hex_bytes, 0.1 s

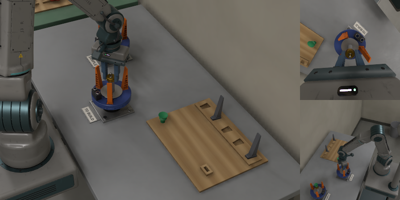R -94 972 1181, 0 100 0, -95 0 30, 29. Base. Camera 1113, 2 67 74, 100 -4 0

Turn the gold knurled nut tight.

8047F08008047FE812A5B800800800
